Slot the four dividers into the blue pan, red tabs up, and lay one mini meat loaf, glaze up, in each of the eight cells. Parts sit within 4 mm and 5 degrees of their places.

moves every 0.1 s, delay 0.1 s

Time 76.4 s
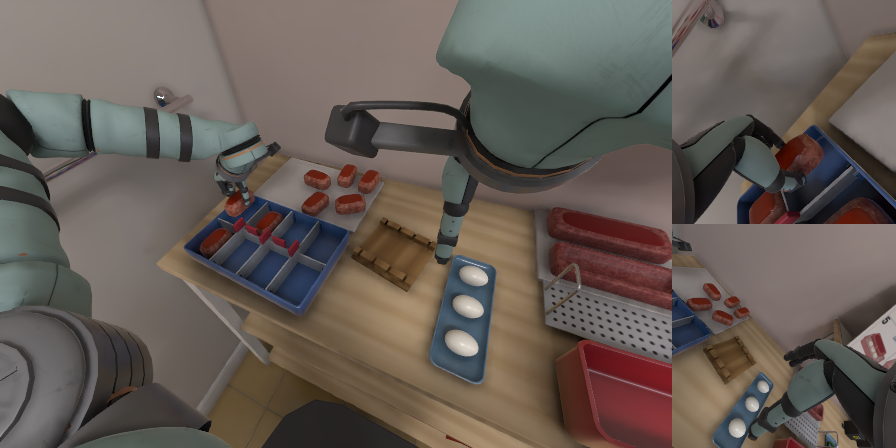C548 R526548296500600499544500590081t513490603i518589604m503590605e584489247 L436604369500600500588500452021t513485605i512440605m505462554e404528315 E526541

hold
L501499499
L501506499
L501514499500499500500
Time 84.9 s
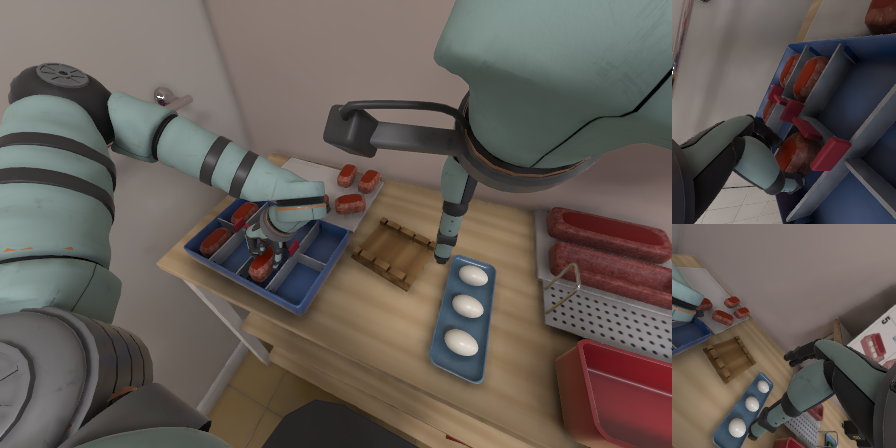C548 R526548296500600499544500590081t513490603i518589604m503590605e584489247 L457613329486596475587500451021t513485604i512439605m505463555e423531327 E526541

hold
L500499498
hold
hold
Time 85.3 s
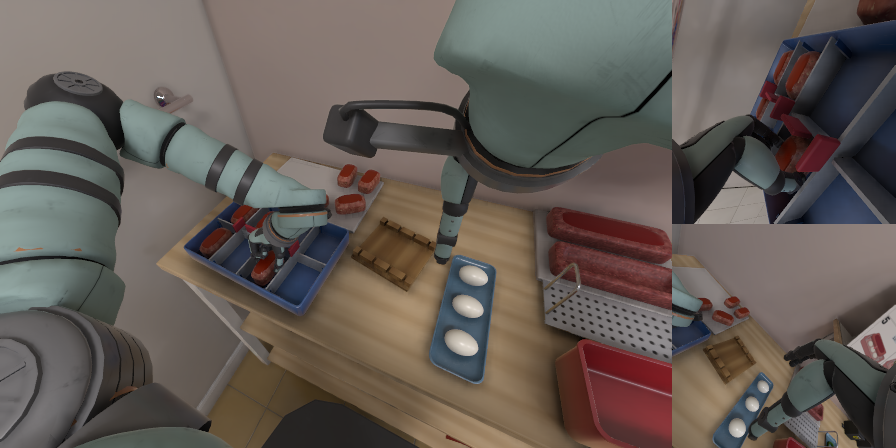C548 R526548296500600499544500590081t513490603i518589604m503590605e584489247 L457615329487596476587500451021t513485604i512439605m505463555e423532328 E526541

L500499499t500496500i501504499
L500500499t500499500i500501500
L501500499501500500500t500501500i500499500
L501497499t500501500i500498500
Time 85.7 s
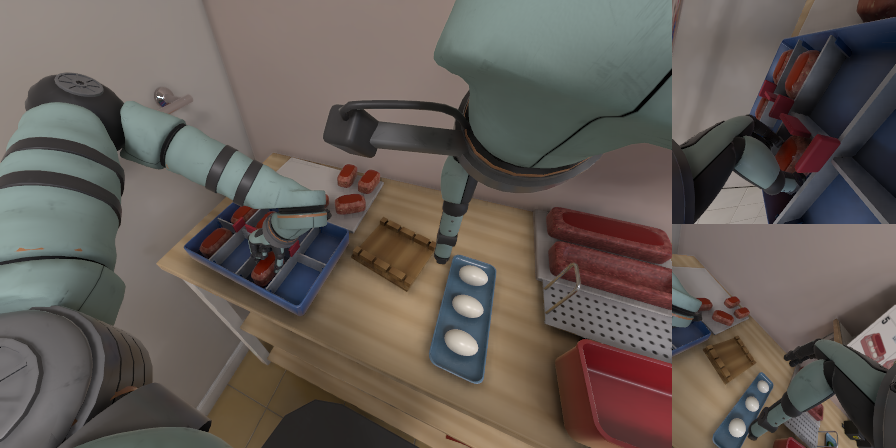C548 R526548296500600499544500590081t513490603i518589604m503590605e584489247 L457616329487596476587500451022t513486604i513439605m505463555e423532328 E526541

L500487499t500502500i500498500
L501475499500501500500t500503500i500497500
L506464503500503500500t500506500i500493500m500500501
L514460511500507500500t500508500i500490500m500500504
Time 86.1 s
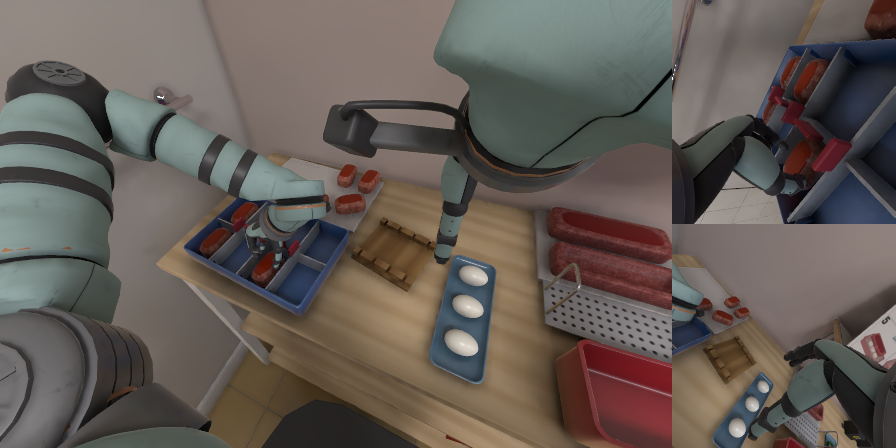C548 R526548296500600499544500590081t513490603i518589604m503590605e584489247 L459606330486596477586500450028t513489604i512435605m505463555e422526326 E526541

L528470524500516500500t500506500m500500505
L541483537500523500500t500503500m500500505
L548492543500526501500m500500504
L550496545500528500500
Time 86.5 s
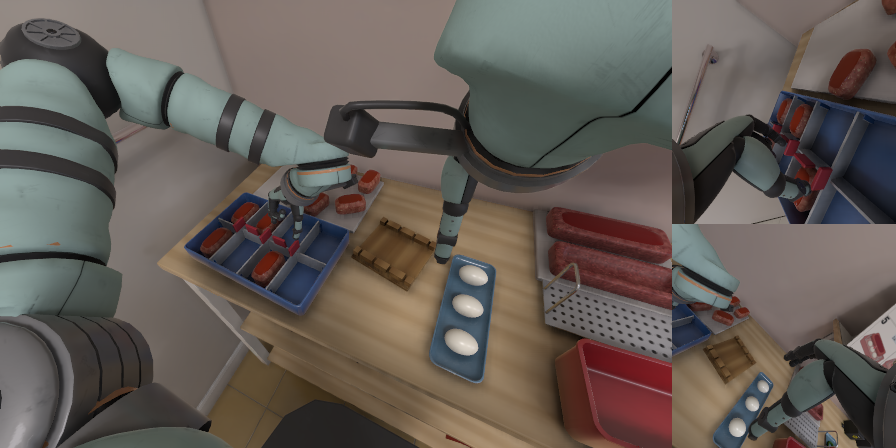C548 R526548296500600499544500590081t513490603i518589604m503590605e584489247 L472598343481596480571500430037t513495604i512427605m505463560e430521327 E526541

L549498544501528499500
L548500543501528499500
L545504541501527499500
L540510536501524499500
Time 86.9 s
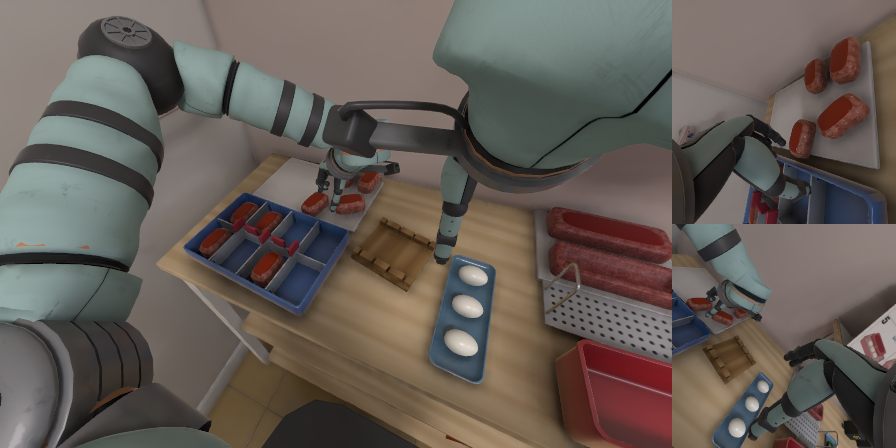C548 R526548296500600499544500590081t513490603i518589604m503590605e584489247 L492598363474596489536499407037t513495604i512427605m505463562e445521329 E526541

L529518526501517499500
L518522516501511499500
L508518507
L502510501
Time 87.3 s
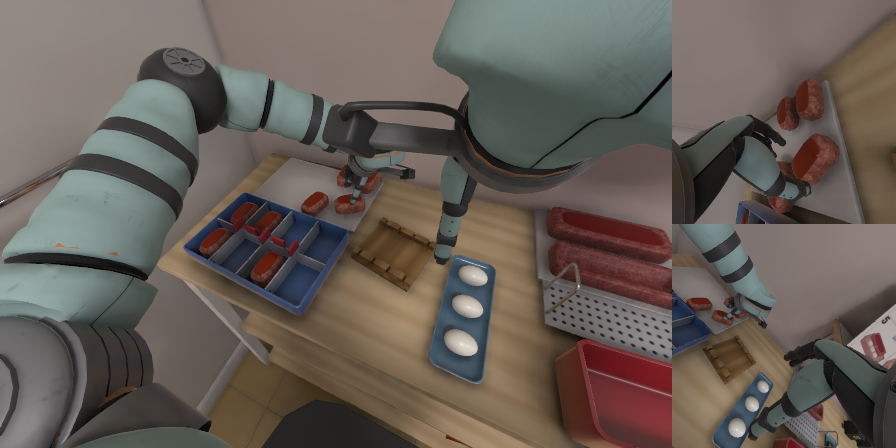C548 R526548296500600499544500590081t513490603i518589604m503590605e584489247 L503605373472596495515499401037t513495604i512427605m505463562e454529331 E526541

L500504498501501499500
hold
hold
hold
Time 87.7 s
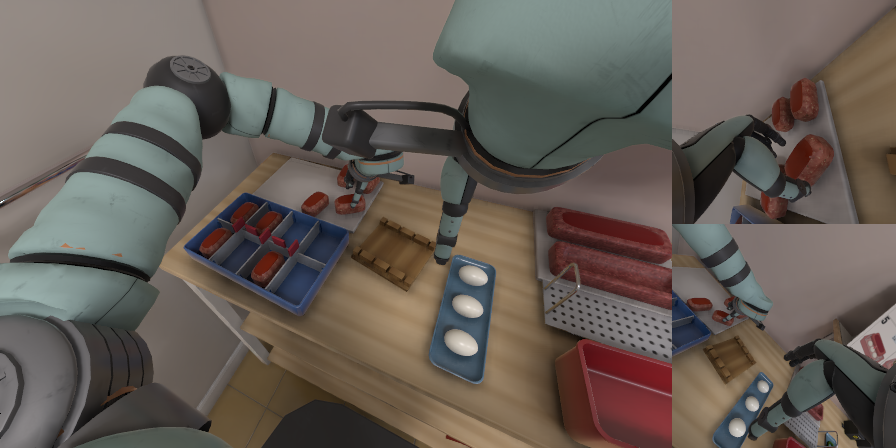C548 R526548296500600499544500590081t513490603i518589604m503590605e584489247 L504607373473596496514500401037t513495604i512427605m505463562e455531332 E526541

hold
hold
L499509499t500494500i500505500
L499518499500499500500t500488500i500511500
L500515499t500488500i500512500
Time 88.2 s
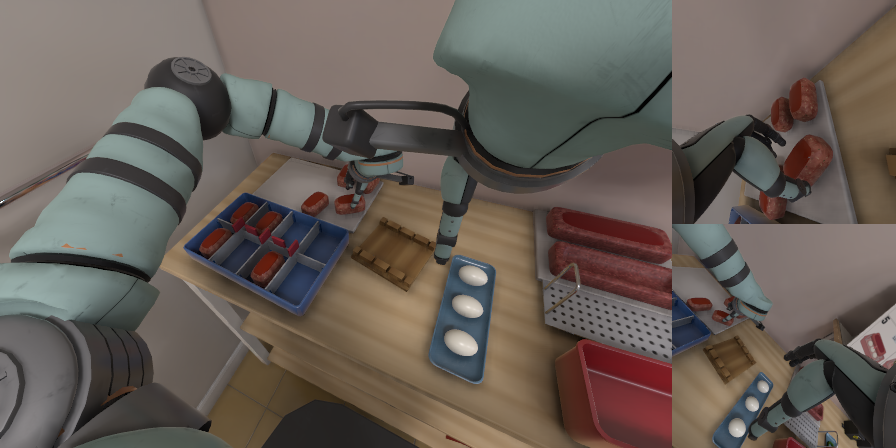C548 R526548296500600499544500590081t513490603i518589604m503590605e584489247 L504609373473596496514500401036t513494604i512428605m505463562e455532332 E526541

L500507499t500493500i500507500
L500502499t501499500i501502500
Lt501496499i501504499m500500497
hold
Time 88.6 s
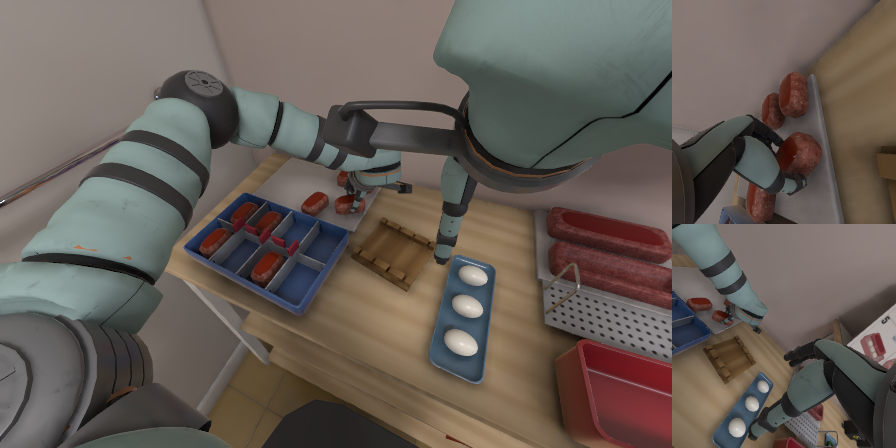C548 R526548296500600499544500590081t513490603i518589604m503590605e584489247 L504614374473596496515500401025t512487604i513435605m505463561e456535333 E526541

Lt501493499i501507499
L500493499m500500497
L500484499
L500473498t501493499m500500497
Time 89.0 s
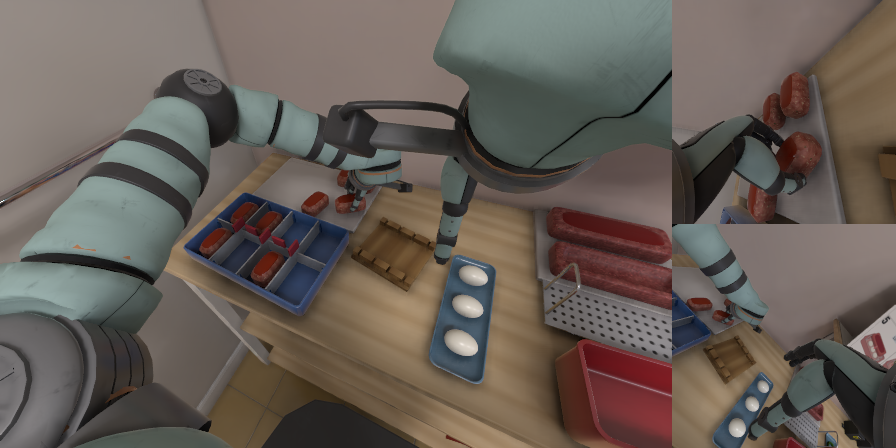C548 R526548296500600499544500590081t513490603i518589604m503590605e584489247 L504612374473596496515500401023t513486604i513437605m505463558e456535332 E526541

L498465496500499500500i500506499
L492462484500493500500
L485464470500486500500i500507499m500499498e489478494
L478477458500480501500
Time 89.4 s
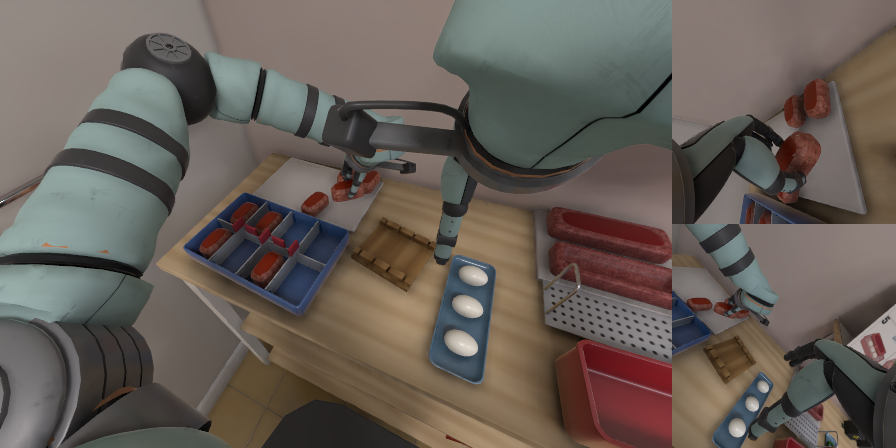C548 R526548296500600499544500590081t513490603i518589604m503590605e584489247 L501598369474596494522500402022t513485604i513437605m505463556e453525330 E526541

L473490451500475501500
L472497448499473501500
L472499447499473501500
L471499446499473501500
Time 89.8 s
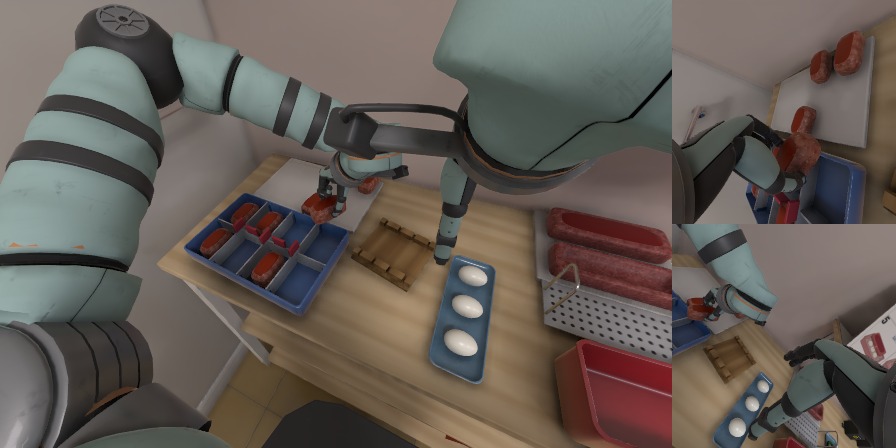C548 R526548296500600499544500590081t513490603i518589604m503590605e584489247 L490595348478596486555500416022t513485604i513438605m505462554e447519329 E526541

L471499447499474501500
L473502450499475501500
L476508456500478501500
L484515470500485501500
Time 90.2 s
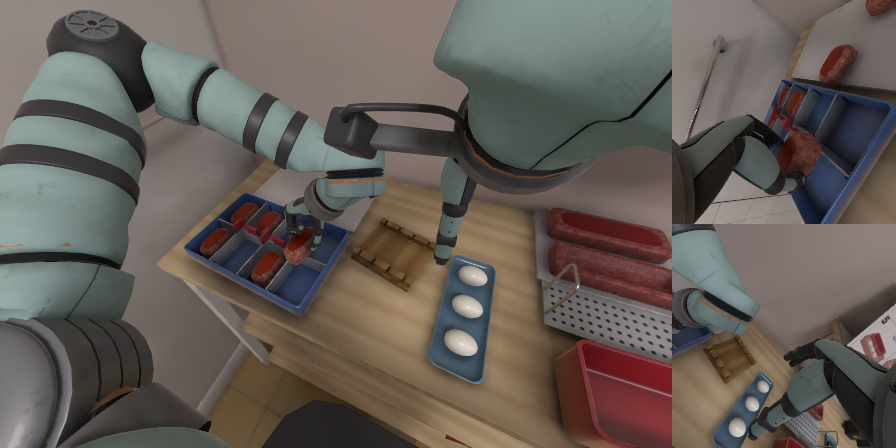C548 R526548296500600499544500590081t513490603i518589604m503590605e584489247 L478596326485596478582500442022t513485604i513438605m505462554e440520328 E526541

L492520484499491500500
L497516492t499493499e499517506
L499508497e500510503
Le500506501
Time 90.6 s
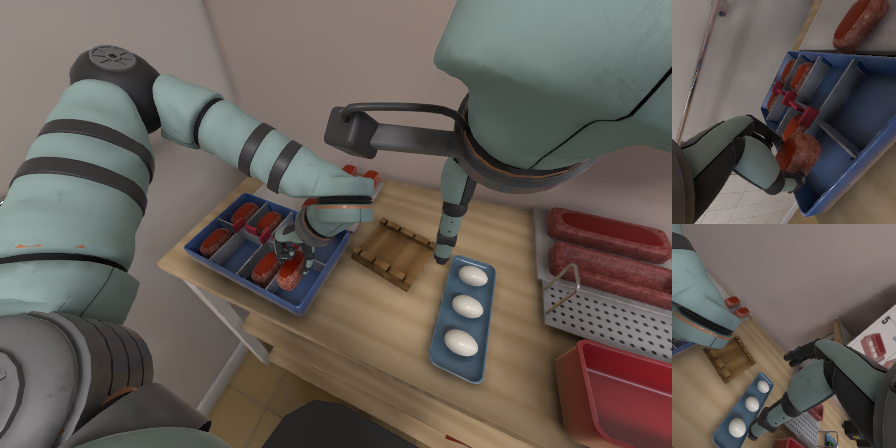C548 R526548296500600499544500590081t513490603i518589604m503590605e584489247 L475603320487596476588500452021t513484604i513438605m505462554e438527330 E526541

hold
hold
hold
L500507498500501501500
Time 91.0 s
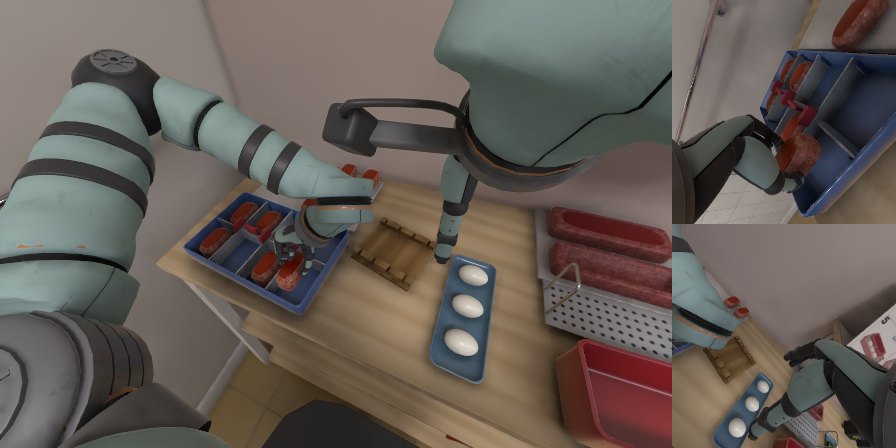C548 R526548296500600499544500590081t513490603i518589604m503590605e584489247 L474604320487596476588500452021t512484604i513438605m505462554e437528331 E526541

L500516498500502501500
L501519499
L501518499
L500514499
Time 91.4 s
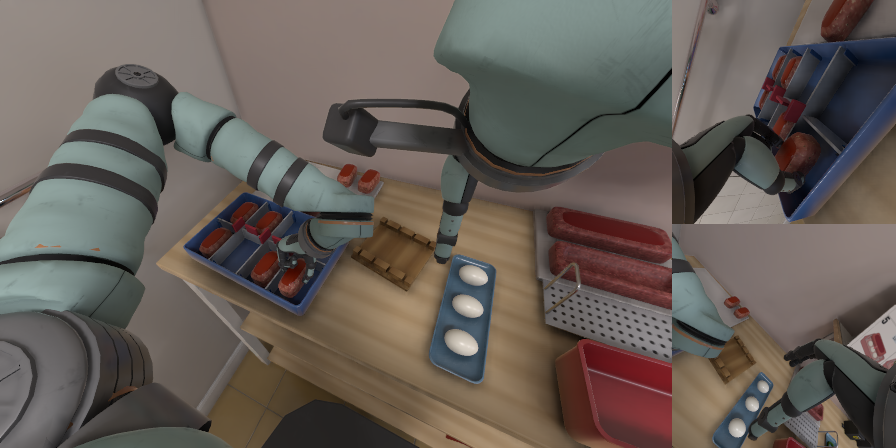C548 R526548296500600499544500590081t513490603i518589604m503590605e584489247 L474611320486596476587501450021t512484604i513438605m505462554e439532332 E526541

L500509499
L500504498
hold
L500498499
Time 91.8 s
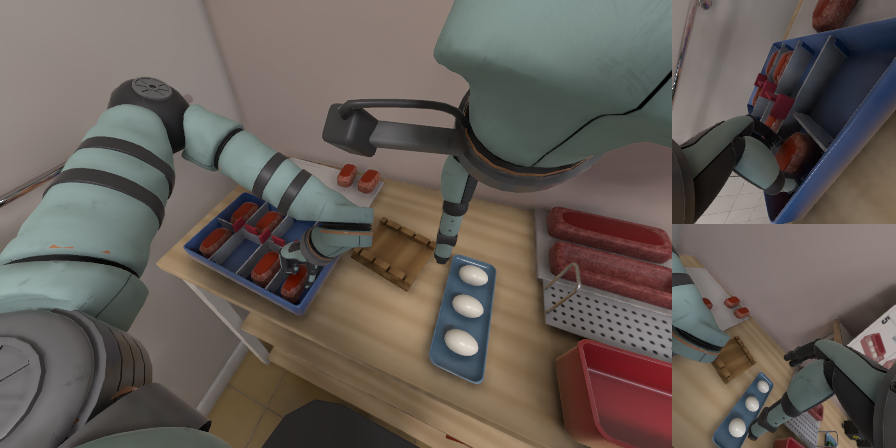C548 R526548296500600499544500590081t513490603i518589604m503590605e584489247 L474615320486596476587500450021t512484604i513438605m505462554e440536333 E526541

hold
Lt501496500i501505500
L500499499t500498500i500502500
L500500499t500501500i500499500
Lt500501500
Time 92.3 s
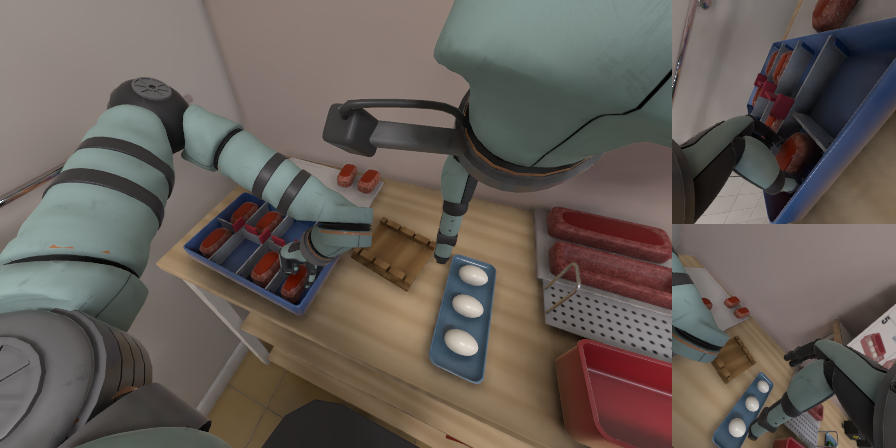C548 R526548296500600499544500590081t513490603i518589604m503590605e584489247 L474615320486596476587500450022t512484604i513438605m505462554e440536333 E526541

L500497499t500502500i500498500
L501487499t500503500i500498500
L501475499500499500500t500506500i500493500m500500501
L500467503501493500500t500509500i500490500m500501504
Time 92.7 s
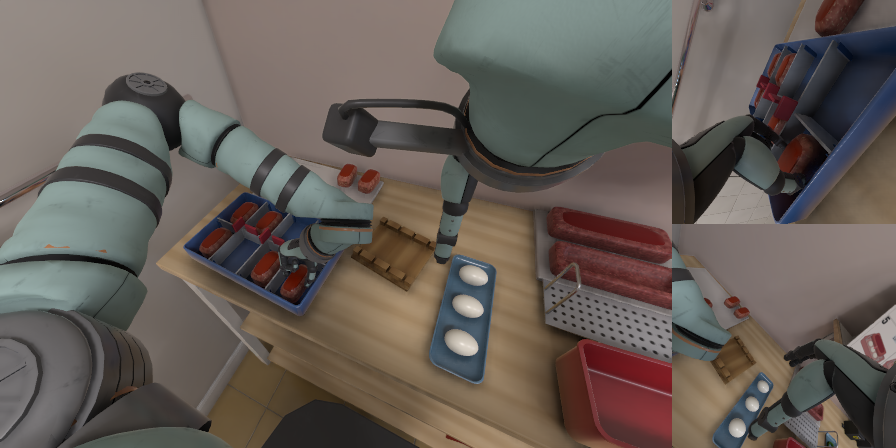C548 R526548296500600499544500590081t513490603i518589604m503590605e584489247 L474612320486596476587500450025t512487604i513435605m505462554e440535332 E526541

L500465508502486500500i500492500m500500505
L501472514503476499500i500496500m500500505
L502482519504468499500m500500504
L502490522505465500500m500501503
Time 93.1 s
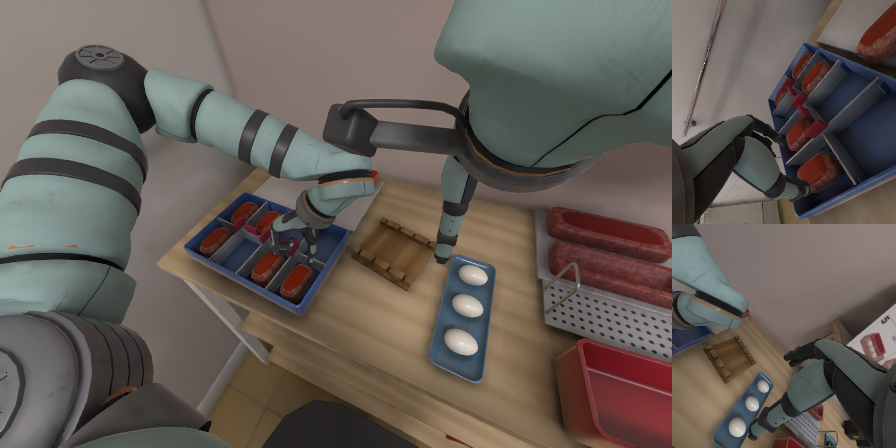C548 R526548296500600500544500590081t513490603i518589604m503590605e584489247 L475599325494597477597500477037t512495604i513427605m505463560e435527330 E526541

L502494522505464500500
L503496521505464501500
L502498520505465502500m500500501
L502498520505465502500
